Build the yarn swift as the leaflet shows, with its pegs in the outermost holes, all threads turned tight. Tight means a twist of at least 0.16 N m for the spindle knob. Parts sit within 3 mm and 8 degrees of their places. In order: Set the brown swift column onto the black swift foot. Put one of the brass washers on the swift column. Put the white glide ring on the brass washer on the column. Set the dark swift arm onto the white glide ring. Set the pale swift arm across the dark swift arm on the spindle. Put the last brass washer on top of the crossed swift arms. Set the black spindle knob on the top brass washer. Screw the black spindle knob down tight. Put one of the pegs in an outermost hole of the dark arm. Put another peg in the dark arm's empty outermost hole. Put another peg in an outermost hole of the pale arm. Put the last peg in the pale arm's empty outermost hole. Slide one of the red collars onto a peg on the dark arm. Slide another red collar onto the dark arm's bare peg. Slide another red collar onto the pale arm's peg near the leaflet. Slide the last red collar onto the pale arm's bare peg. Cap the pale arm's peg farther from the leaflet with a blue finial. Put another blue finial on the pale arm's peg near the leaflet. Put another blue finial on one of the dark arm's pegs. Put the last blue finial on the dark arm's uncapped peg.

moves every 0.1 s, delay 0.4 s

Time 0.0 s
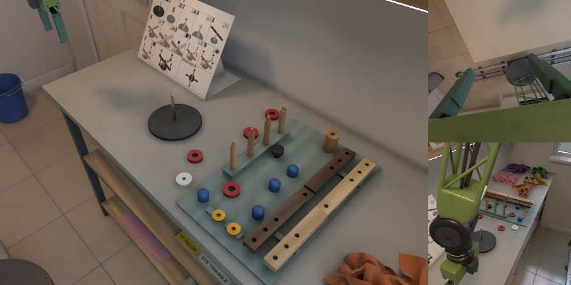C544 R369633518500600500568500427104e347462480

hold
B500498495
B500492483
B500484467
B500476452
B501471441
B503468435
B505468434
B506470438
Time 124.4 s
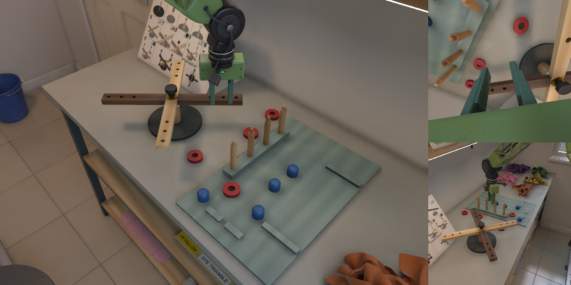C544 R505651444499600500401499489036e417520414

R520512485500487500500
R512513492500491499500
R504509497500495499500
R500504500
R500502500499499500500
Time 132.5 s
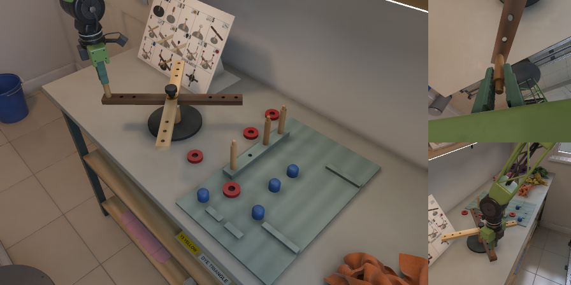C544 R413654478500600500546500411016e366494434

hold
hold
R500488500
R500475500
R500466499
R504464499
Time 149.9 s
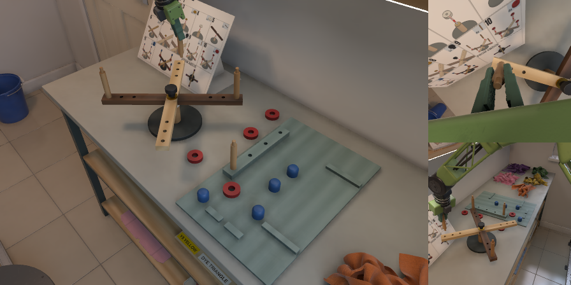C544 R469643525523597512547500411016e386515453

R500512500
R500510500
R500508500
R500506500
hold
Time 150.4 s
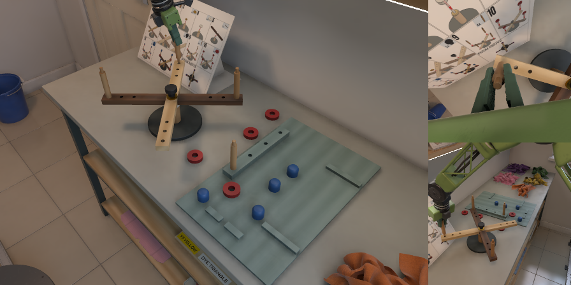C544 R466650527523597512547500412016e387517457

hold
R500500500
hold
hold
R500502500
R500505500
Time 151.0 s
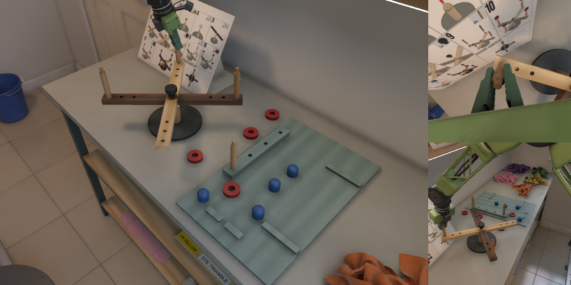C544 R466653527523597512547500412016e387518457

hold
R500502500500500500519
hold
hold
hold
hold
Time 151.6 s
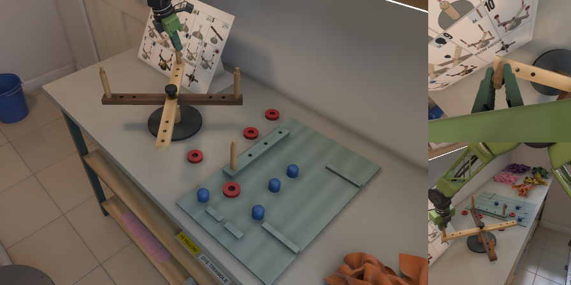C544 R466654527523597512547500412016e388519458

hold
R500489500
R500477500
R500468499
R501465498500500501500
R504467490
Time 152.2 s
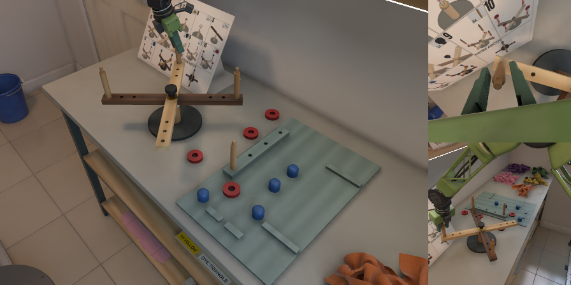C544 R466654527523597512547500412035e387518457

R508472480499500502500
R513484467498500503500
R517496457498500504500
R519504452498500503500
R519508453499500503500
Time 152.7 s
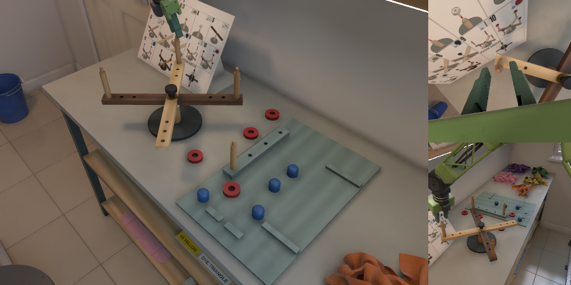C544 R467636524522597512547500412035e383511450

R519511454499500503500
R520511453498500502500
R519510453498500502500
R519510453498500503500
R519510453498500503500
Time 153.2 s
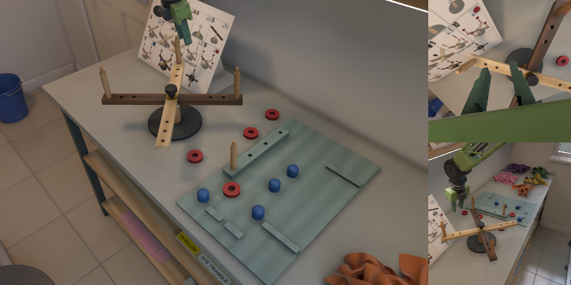C544 R477636500515598509547501412035e391509437

R519510453498500502500
R519509453499500502500
R519510453499501502500
R519510453498500503500
R519510454498500503500
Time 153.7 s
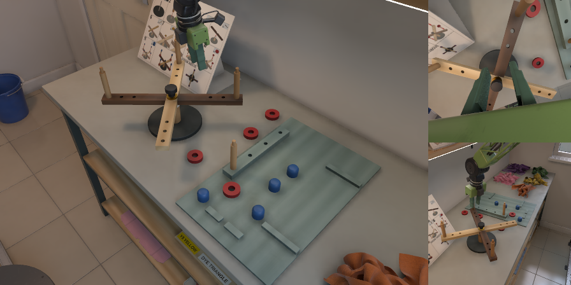C544 R486641476511599506547501412035e398510427

R520510453498500502500
R519510453498500502500
R518510454498500503500
R518511455
R517515460499500502500
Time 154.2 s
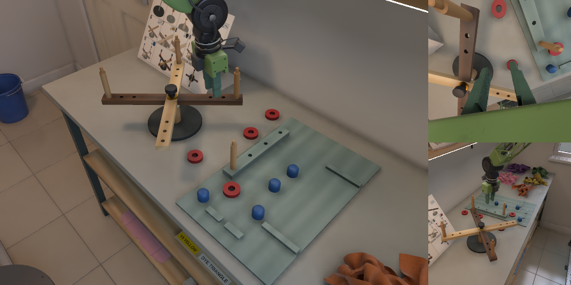C544 R498648447506600504547501411035e410514412

R513517467498500502500
R507516482
R502510494499500501500
R500504500
hold
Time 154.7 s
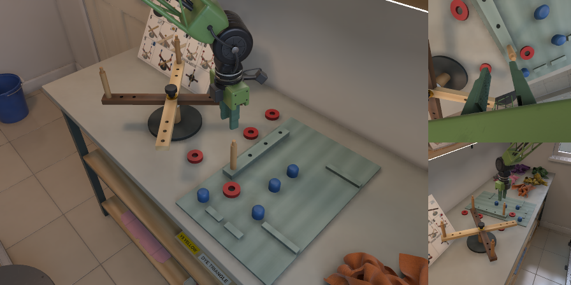C544 R507653424501600502547501412035e418518402

hold
hold
R501510500
R501520500
R501529500
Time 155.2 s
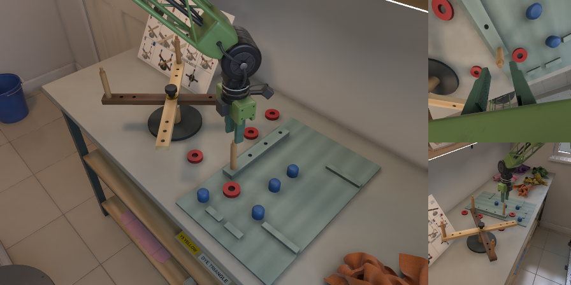C544 R509658419500600500547500412035e422522401

R500530500
R500527500
R500521500
R500512500
R500505500
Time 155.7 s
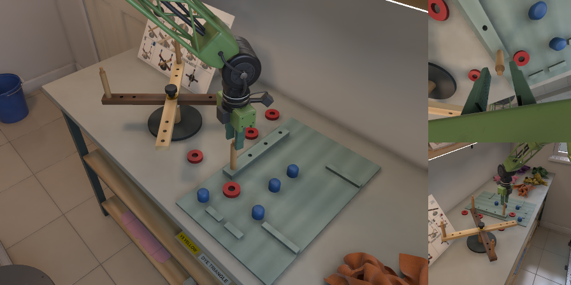C544 R509668419499600500547500412035e427527402

hold
hold
R500500500500500500477
hold
hold
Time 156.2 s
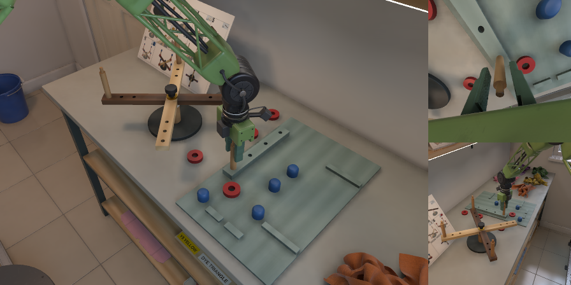C544 R509676419500600500547500412035e430531402

hold
hold
hold
R500500500500500500494
hold
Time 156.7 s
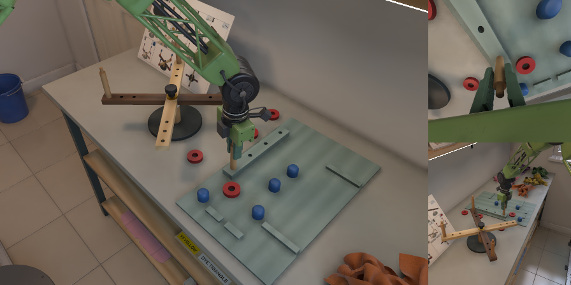C544 R509676419500600500547500412017e430531402

hold
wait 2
R499490500
R499479500
R495471500
R489469502
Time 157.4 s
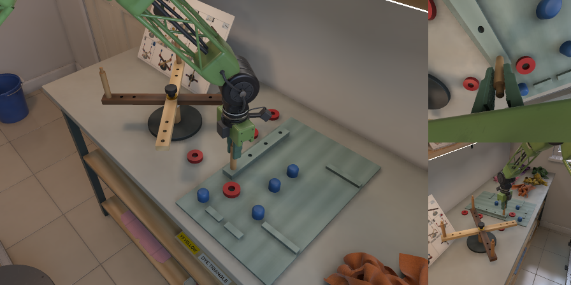C544 R509676419500600500547500412016e430531402

R475471504
R462475505
R456478506
R455479506
R455480506
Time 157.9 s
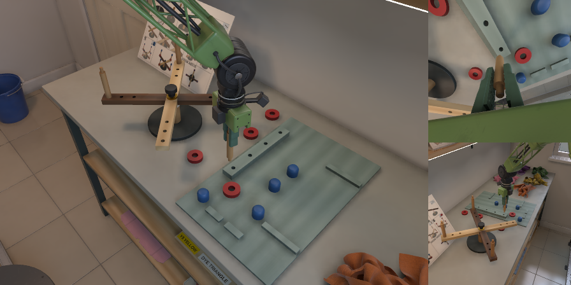C544 R505663420500600500547500412016e423523401

R455480507
R457482506
R462484505
R473488504
R483492503
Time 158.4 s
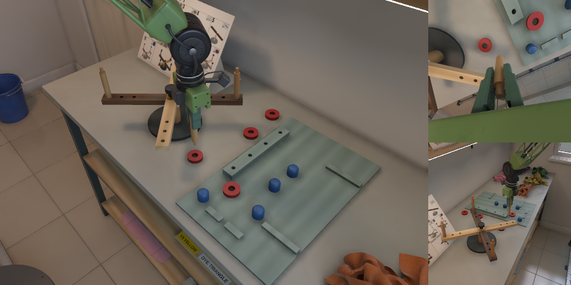C544 R481651423500600500547500412016e404507402

R491497501
R496498500
R499499500
hold
hold
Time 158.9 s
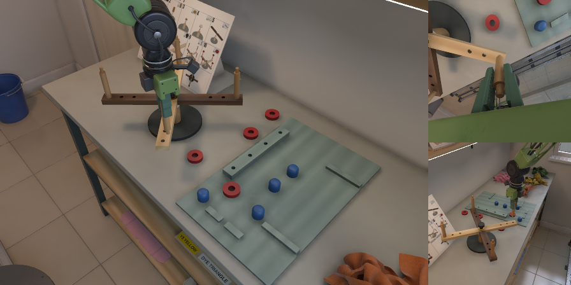C544 R465644426500600500547500412016e389497402

R494506500
R489512501
R492514501
R497514500
R500513500
R500512500
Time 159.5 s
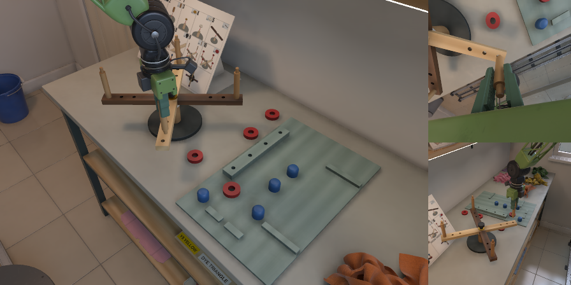C544 R463645426500600500547500412016e389496402

R500509500
R500505500
R500502500
hold
hold
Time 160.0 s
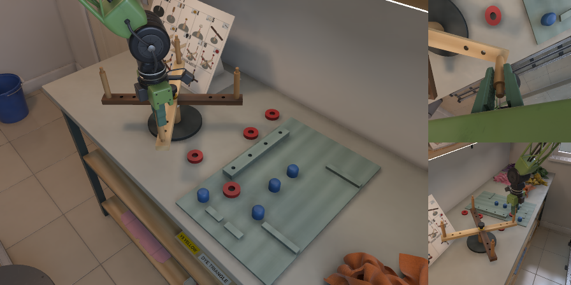C544 R461653426500600500547500412016e393499404

hold
R500502500
R500504500
R500504500
R500502500500500500519
hold
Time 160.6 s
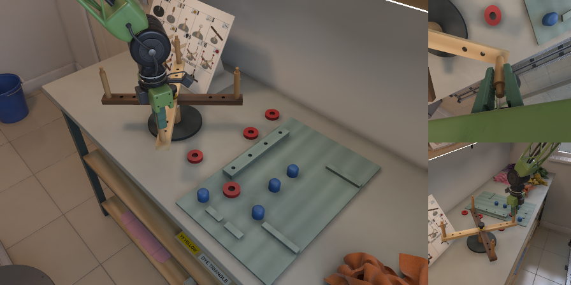C544 R461654426500600500547500412016e394500404

hold
hold
hold
hold
R500489500
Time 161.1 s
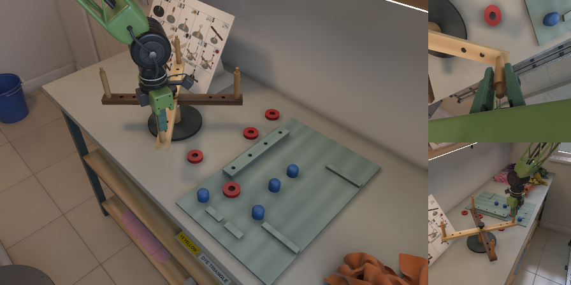C544 R461655426500600500547500412025e394500405

R500477500
R499468500
R501469500499500501523
R507478499498499503500
R514492499497498505500
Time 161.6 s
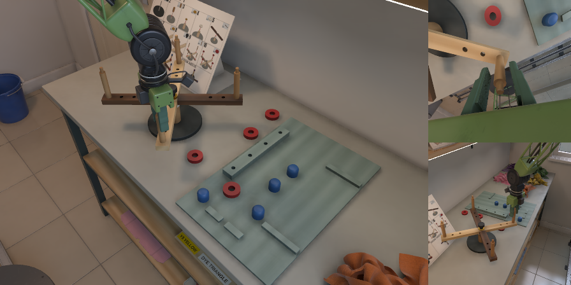C544 R461650426500600500547500412035e391498403

R524509498496496508500
R531521497494495510500
R537528494493495510500
R538530490493495510500
R536530485494495510500
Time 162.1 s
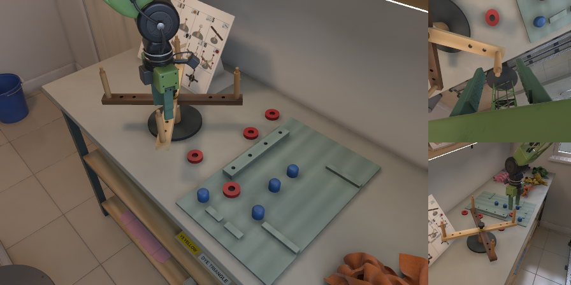C544 R466641426494600497549500413058e389496402

R536531482493495510500
R533530478493494509500
R531530474493494509500
R529529469492495509500
R527529469492495508500
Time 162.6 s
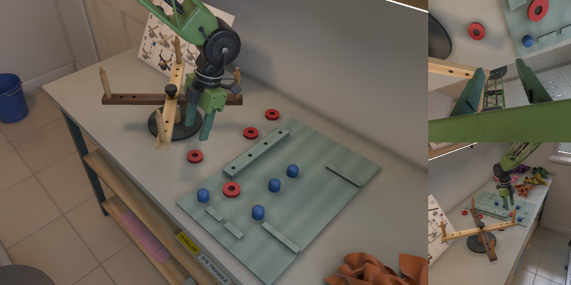C544 R487658419473595481558500419058e420522407

R521529473493495507500
R514527478494496506500
R507520488496497504500
R502511496498499502500
hold
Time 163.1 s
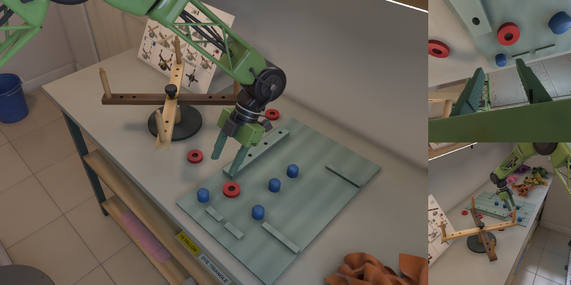C544 R502673404461586467565500424058e438542406

R500502500499499500500
hold
R500500500500500500500
R500501500
R500510500
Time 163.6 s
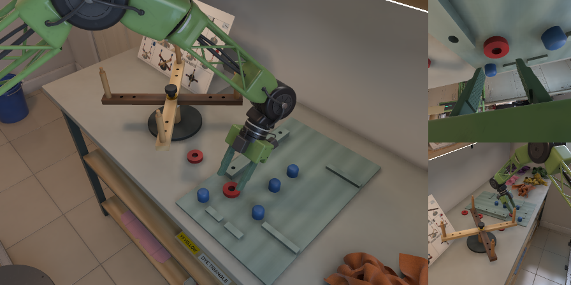C544 R504680400458582461568500427058e446553406

R500519500
R501521500
R500517500
R500511500
R500505500
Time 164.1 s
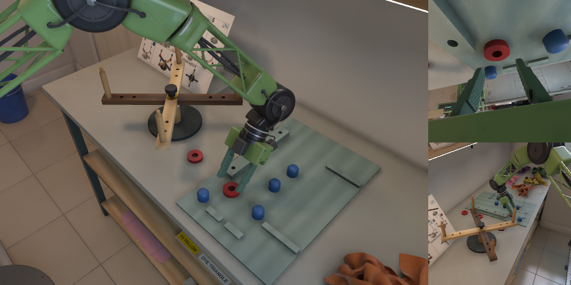C544 R504684400458582461568500427058e446554406

hold
R500501500500500500484
hold
hold
hold
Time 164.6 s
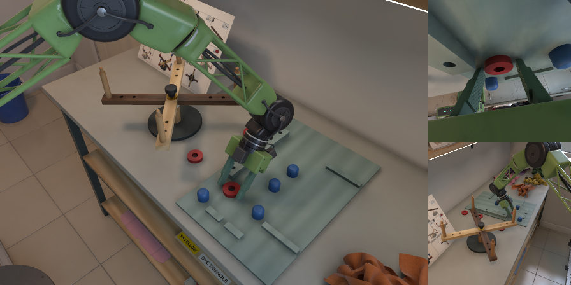C544 R504690400458582461568500427058e449559407

hold
R500500501500500500493
R500500501500500500504
R500500500
hold
